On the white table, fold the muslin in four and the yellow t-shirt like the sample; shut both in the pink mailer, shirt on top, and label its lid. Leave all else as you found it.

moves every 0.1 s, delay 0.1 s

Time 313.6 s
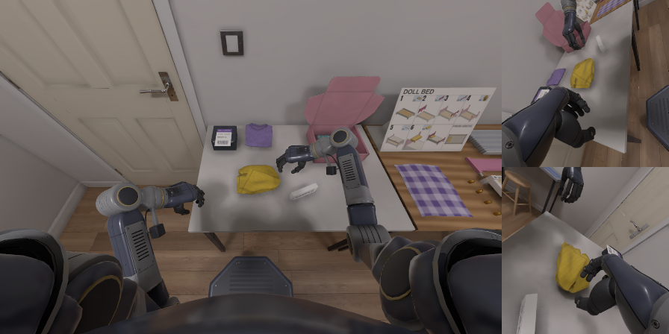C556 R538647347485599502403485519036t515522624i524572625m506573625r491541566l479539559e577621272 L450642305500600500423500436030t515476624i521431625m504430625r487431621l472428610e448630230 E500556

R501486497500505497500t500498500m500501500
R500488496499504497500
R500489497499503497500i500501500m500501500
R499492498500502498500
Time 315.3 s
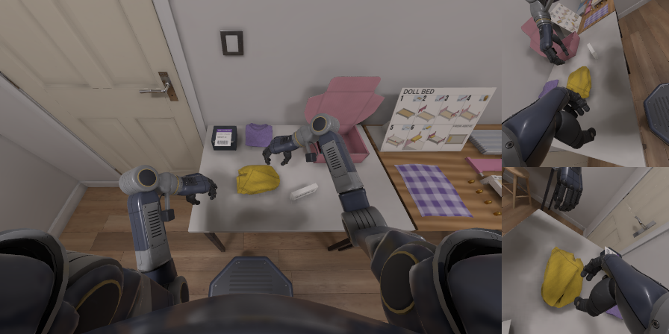C556 R523641353496600500402496519041t515519624i524574625m506574625r491541566l479539559e575616283 L459644314500600500411499454035t515478624i521428625m504428625r487428621l472426610e449631242 E500556

R469506510500495498500 L522506518500513500500
R469507509500495498500 L522507517500513499500i500498500m500498500r500498500l501498500
R469509508500495498500 L523508517501513499500
R470510507501496499500t500499500e486489515 L523508517501512500500
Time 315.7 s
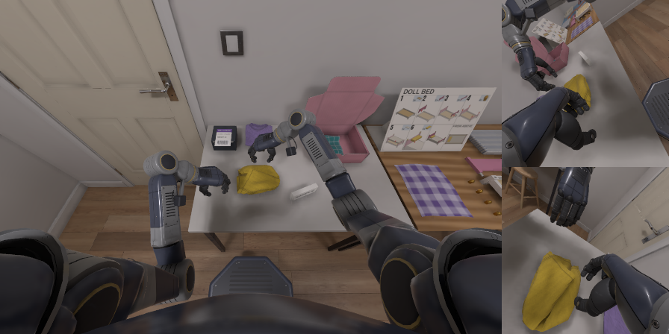C556 R510644358499600499401500511042t515519624i524575625m506575625r491541566l479539559e569612292 L469647322500600499404500473040t515481624i521426625m504426625r487425621l472424610e450631252 E500556

R471512505501497500500 L524510516500512500500
R471515505501497501500 L525512516500512500500t500501500m500499500r500499500l500499500
R472517504501496501500 L524513515501512500500e510495519
R475517503500497500500 L522513514501510500500
